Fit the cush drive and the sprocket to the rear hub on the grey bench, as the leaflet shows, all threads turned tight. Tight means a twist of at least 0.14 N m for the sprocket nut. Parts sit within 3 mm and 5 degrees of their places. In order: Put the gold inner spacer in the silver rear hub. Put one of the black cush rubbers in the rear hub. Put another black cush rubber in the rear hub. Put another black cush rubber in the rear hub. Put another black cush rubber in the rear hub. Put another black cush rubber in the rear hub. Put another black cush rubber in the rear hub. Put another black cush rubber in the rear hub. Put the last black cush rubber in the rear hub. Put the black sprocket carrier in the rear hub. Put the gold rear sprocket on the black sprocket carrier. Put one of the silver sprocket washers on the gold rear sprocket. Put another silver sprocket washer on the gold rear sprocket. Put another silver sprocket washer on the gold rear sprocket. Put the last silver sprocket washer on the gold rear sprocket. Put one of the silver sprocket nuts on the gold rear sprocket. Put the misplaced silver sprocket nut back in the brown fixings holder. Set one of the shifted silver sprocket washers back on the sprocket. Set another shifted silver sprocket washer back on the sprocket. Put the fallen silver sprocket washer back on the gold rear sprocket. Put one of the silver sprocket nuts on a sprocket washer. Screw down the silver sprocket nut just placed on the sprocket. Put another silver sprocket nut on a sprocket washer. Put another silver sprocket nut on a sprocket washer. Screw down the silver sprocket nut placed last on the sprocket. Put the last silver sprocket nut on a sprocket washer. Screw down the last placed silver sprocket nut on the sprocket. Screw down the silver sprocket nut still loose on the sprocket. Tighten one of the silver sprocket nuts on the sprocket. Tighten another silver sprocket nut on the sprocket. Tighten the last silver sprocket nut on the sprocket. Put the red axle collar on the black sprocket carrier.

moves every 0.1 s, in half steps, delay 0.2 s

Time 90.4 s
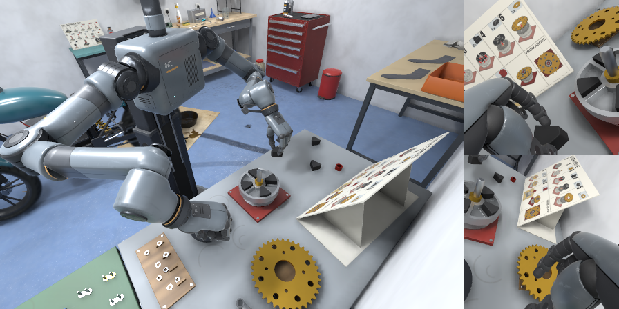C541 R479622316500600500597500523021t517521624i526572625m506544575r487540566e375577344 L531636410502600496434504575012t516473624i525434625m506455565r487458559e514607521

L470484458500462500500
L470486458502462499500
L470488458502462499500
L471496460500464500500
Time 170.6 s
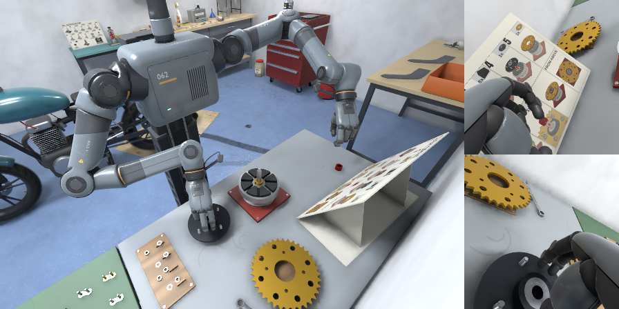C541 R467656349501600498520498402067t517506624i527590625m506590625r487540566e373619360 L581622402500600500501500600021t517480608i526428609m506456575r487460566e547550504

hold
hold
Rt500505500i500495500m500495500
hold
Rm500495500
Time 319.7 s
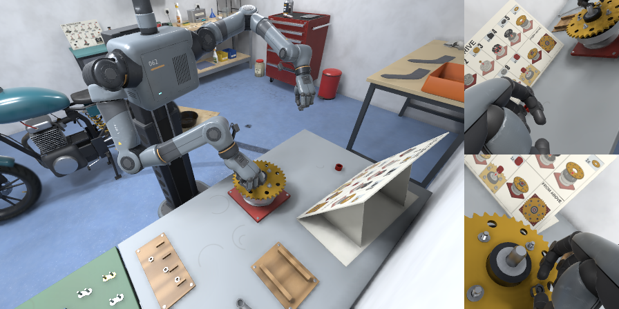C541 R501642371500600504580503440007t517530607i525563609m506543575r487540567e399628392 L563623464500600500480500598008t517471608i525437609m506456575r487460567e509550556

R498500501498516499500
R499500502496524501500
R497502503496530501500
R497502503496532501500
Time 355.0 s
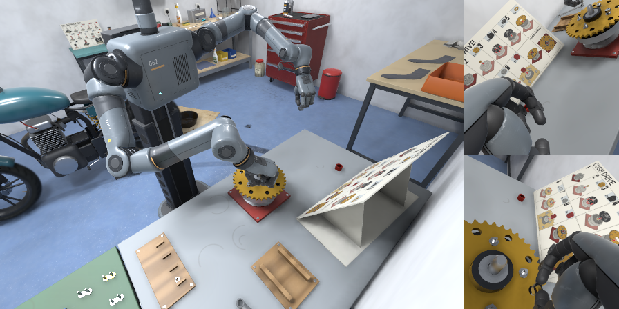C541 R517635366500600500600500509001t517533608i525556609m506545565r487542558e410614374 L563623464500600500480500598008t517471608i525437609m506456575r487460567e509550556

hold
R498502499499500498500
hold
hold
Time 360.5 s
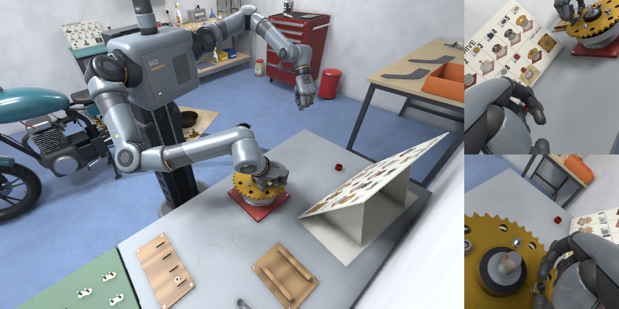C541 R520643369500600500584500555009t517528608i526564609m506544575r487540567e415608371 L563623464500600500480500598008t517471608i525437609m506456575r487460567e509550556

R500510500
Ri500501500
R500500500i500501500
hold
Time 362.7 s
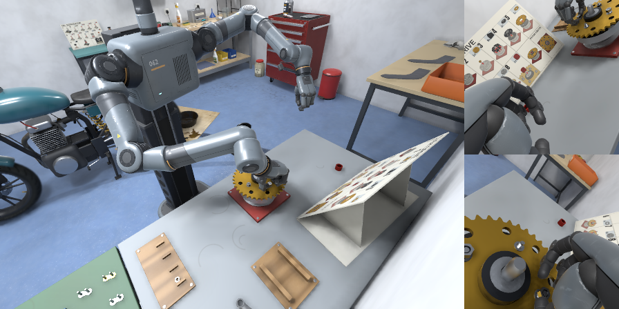C541 R519644372500600500583500556011t516527608i526564609m506544575r487540567e414609371 L563623464499600500480500598008t517471608i525437609m506456575r487460567e509550556

R538500473
R542500501i500499500
R518500530
R484498541
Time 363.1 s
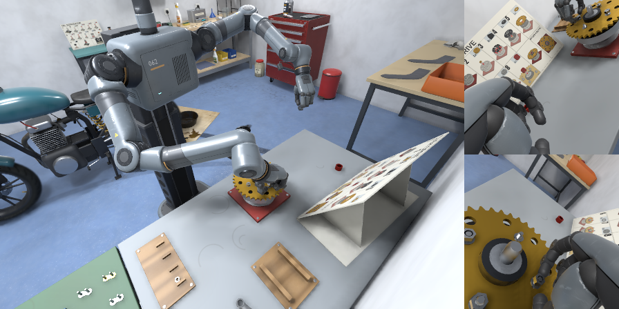C541 R520644366500600500583500556010t518528607i526565609m506544575r487540567e416607370 L563622464500600500480500598008t517471608i525437609m506456575r487460567e509550556

R462498527
R459500501
R480500470
R516502459
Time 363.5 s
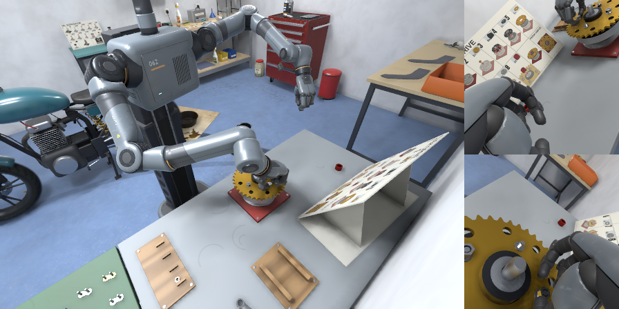C541 R519644372500600500583500556011t517527608i526565609m506544575r487540567e414609371 L563623464500600500480500598008t517471608i525437609m506456575r487460567e509550556

R537500476
R540500502i500498499
R520500530
R485498543
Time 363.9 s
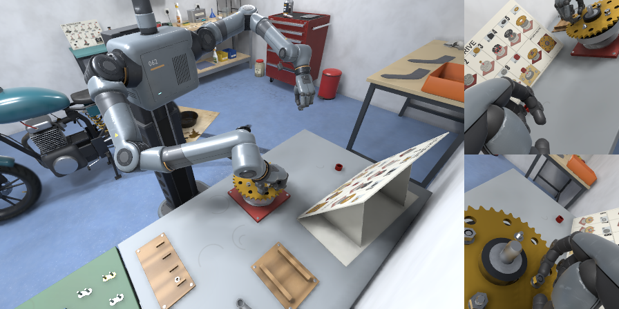C541 R520644367500600500583500556010t518528608i526566609m506544575r487540567e416607370 L563622464500600500480500598008t517471608i525437609m506456575r487460567e509550556

R462498527
R456500499
R480500470
R516500459
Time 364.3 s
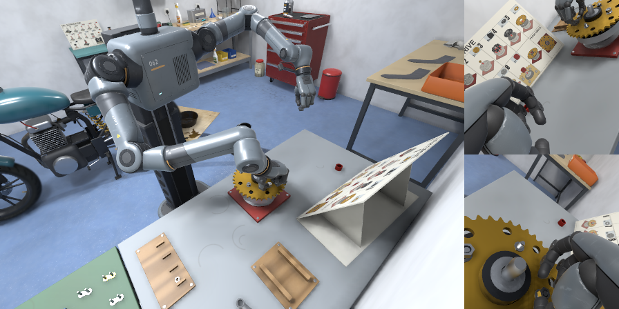C541 R519644372500600500583500556011t516527608i526565609m506544575r487540567e414609371 L563623464499600500480500598008t517471608i525437609m506456575r487460567e509550556

R539500475
R542500501
R518500530
R482498542
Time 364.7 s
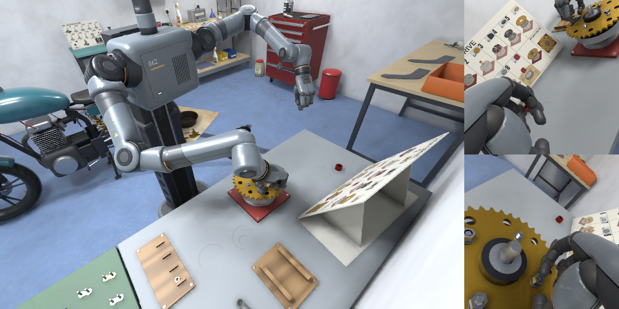C541 R520644367500600500583500556010t518528608i526565609m506544575r487540567e417607370 L563622464500600500480500598008t517471608i525437609m506456575r487460567e509550556

R460498527
R457500501
R482500470
R516502459
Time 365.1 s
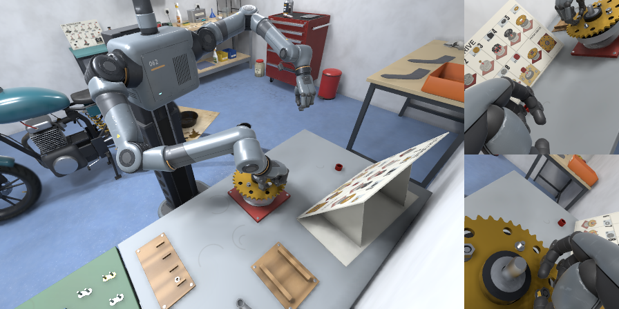C541 R519644372500600500583500556011t516527608i526565609m506544575r487540567e414609371 L563623464500600500480500598008t517471608i525437609m506456575r487460567e509550556

R537500476
R542500501
R520500530
R484498541
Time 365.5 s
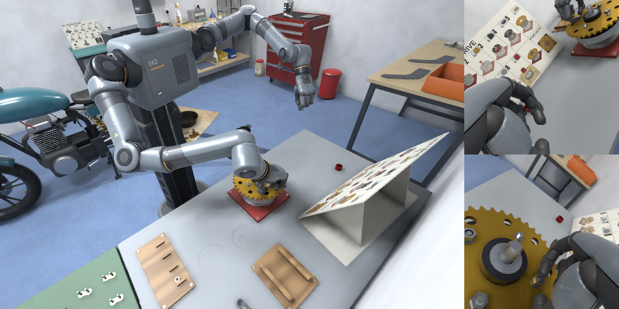C541 R521644367500600500583500556010t518528608i526565609m506544575r487540567e418606371 L563623464500600500480500598008t517471608i525437609m506456575r487460567e509550556

R460498527
R456500499
R480498472
R516500460
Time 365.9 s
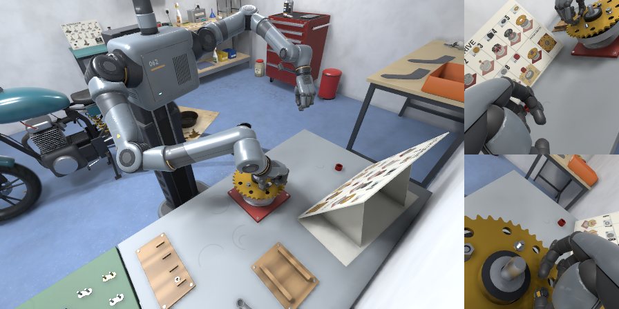C541 R519644372500600500583500556011t516527608i526565609m506544575r487540567e414609371 L563623464499600500480500598008t517471608i525437609m506456575r487460567e509550556

R538502473
R542500501
R518500530
R484498541
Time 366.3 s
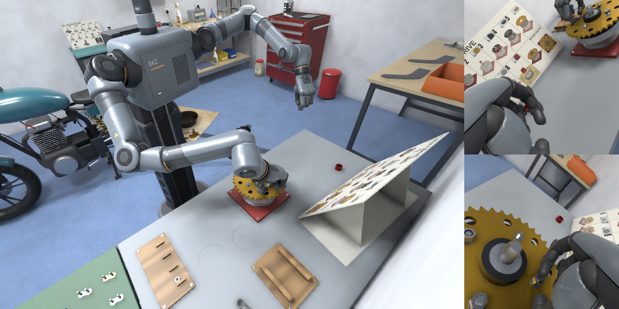C541 R520644366500600500583500556010t518528608i526565609m506544575r487540567e416607370 L563622464500600500480500598008t517471608i525437609m506456575r487460567e509550556

R462498527
R457500501
R480500470
R516500459
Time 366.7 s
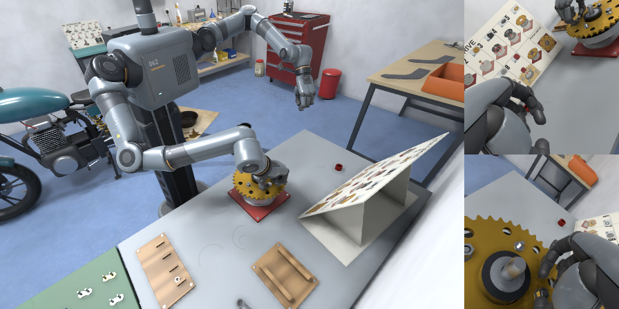C541 R518644372500600500583500556010t517528608i526565609m506544575r487540567e412610371 L563622464500600500480500598008t517471608i525437609m506456575r487460567e509550556

R538500473
R542500501
R519500532
R483498544
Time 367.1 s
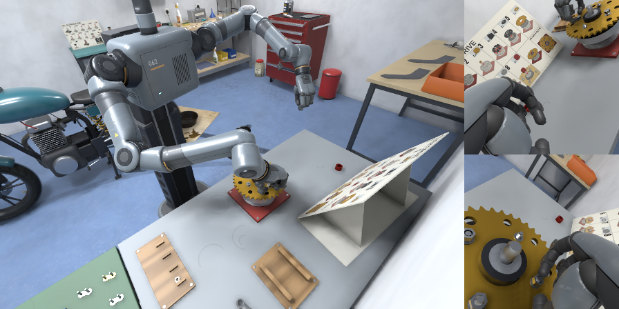C541 R521644367500600500583500556010t518528608i526565609m506544575r487540567e418606371 L563623464500600500480500598008t517471608i525437609m506456575r487460567e509550556

R461498525
R456500499
R480500470
R516502459
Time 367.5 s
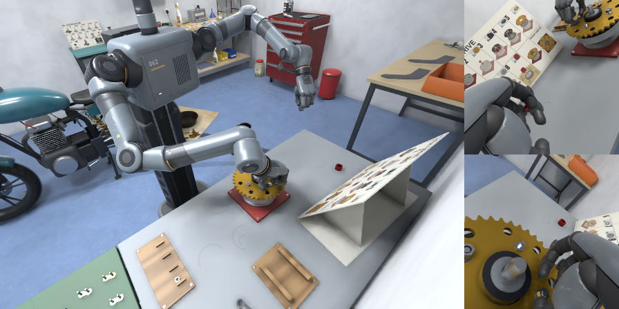C541 R519644372500600500583500556011t516527608i526565609m506544575r487540567e414609371 L563623464500600500480500598008t517471608i525437609m506456575r487460567e509550556

R539500475
R542500501
R518500530
R482498542
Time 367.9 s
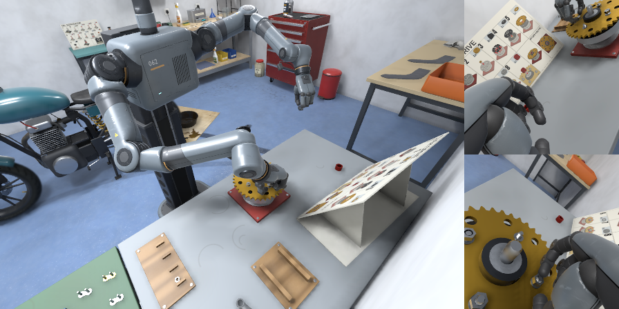C541 R521644367500600500583500556010t518528608i526565609m506544575r487540567e418606371 L563623464500600500480500598008t517471608i525437609m506456575r487460567e509550556

R470498527
R483500498
R499500480
R504502484
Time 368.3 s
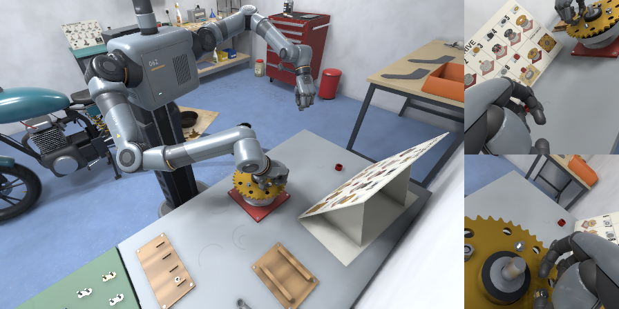C541 R519644372500600500583500556011t516527608i526565609m506544575r487540567e415609371 L563622464500600500480500598008t517471608i525437609m506456575r487460567e509550556

hold
hold
hold
hold
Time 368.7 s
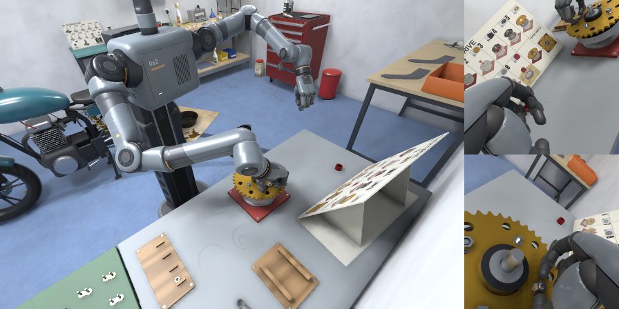C541 R520645369500600500583500556010t518528608i526565609m506544575r487540567e415608371 L563623464499600500480500598008t517471608i525437609m506456575r487460567e509550556

R482500503
R471500499
R493500483
R526498472
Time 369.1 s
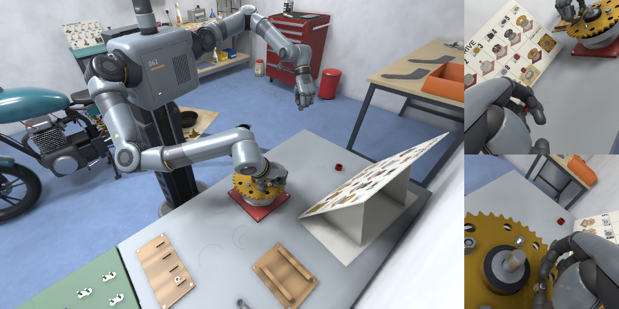C541 R518644370500600500583500556010t518528608i526565609m506544575r487540567e414609371 L563623464500600500480500598008t517471608i525437609m506456575r487460567e509550556

R541500489
R536502517
R503500536
R471496539
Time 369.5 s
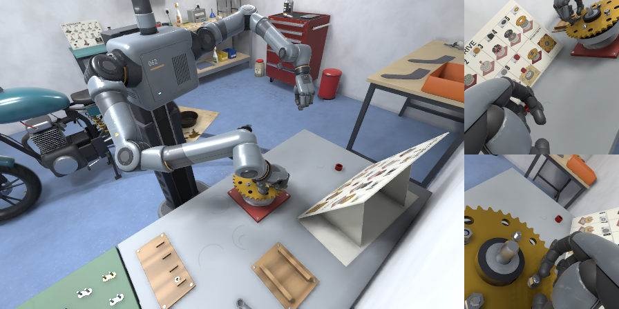C541 R522644368500600500583500556010t518528608i526565609m506544575r487540567e418606371 L563622464500600500480500598008t517471608i525437609m506456575r487460567e509550556

R456498514
R465500484
R497500464
R530502463
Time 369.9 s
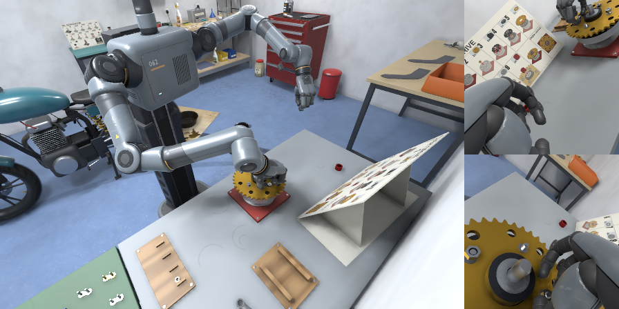C541 R518644372500600500583500556010t517528608i526565609m506544575r487540567e413609371 L563622464500600500480500598008t517471608i525437609m506456575r487460567e509550556

R542500487
R534502518
R502500539
R471496539
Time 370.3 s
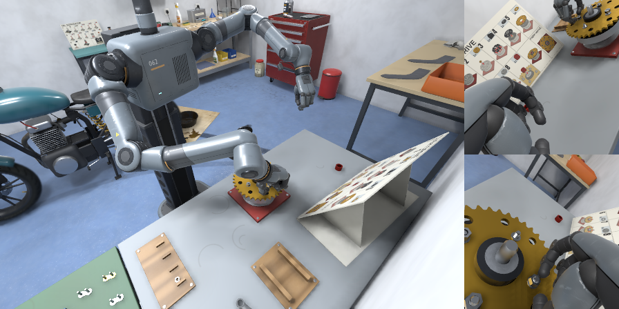C541 R522644368500600500583500556010t518528608i526565609m506544575r487540567e418606371 L563623464500600500480500598008t517471608i525437609m506456575r487460567e509550556

R456498514
R465500484
R499500463
R530502463
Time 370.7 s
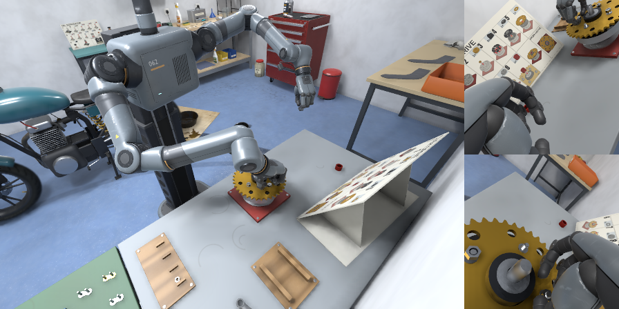C541 R518644372500600500583500556010t517528608i526565609m506544575r487540567e413609371 L563622464500600500480500598008t517471608i525437609m506456575r487460567e509550556

R542500487
R534502518
R501500537
R471496539
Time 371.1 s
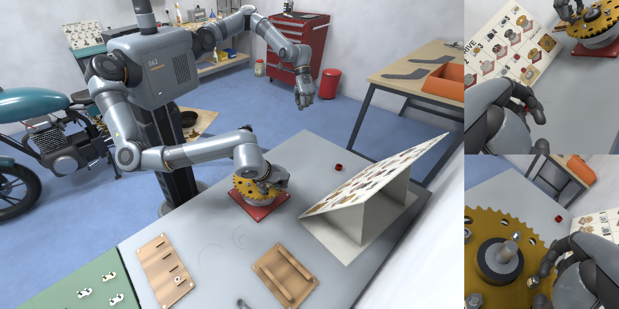C541 R521644367500600500583500556010t518528608i526565609m506544575r487540567e417606370 L563622464500600500480500598008t517471608i525437609m506456575r487460567e509550556

R456500514
R463500485
R496500462
R530502463
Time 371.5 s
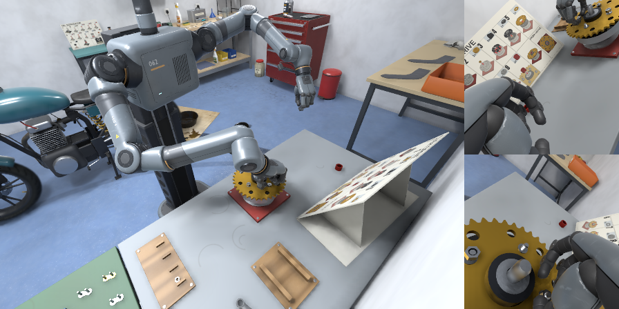C541 R518644372500600500583500556010t517528608i526565609m506544575r487540567e413609371 L563622464500600500480500598008t517471608i525437609m506456575r487460567e509550556

R542500487
R534500518
R502500539
R471498539
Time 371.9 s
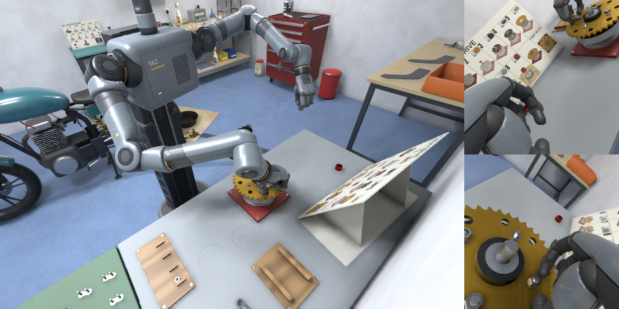C541 R521644367500600500583500556010t518528608i526565609m506544575r487540567e417606370 L563623464500600500480500598008t517471608i525437609m506456575r487460567e509550556

R456500514
R465500484
R496500462
R530502463
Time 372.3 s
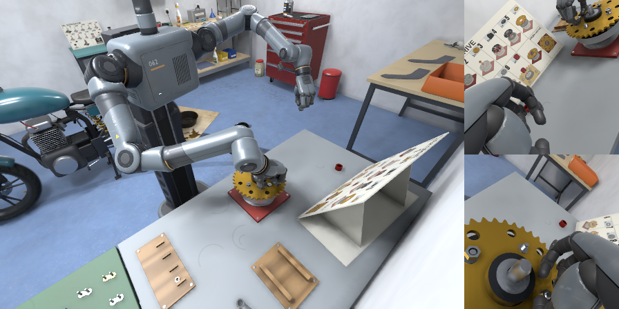C541 R518644372500600500583500556010t517528608i526565609m506544575r487540567e413609371 L563622464500600500480500598008t517471608i525437609m506456575r487460567e509550556

R542500487
R534500518
R502500539
R471498539
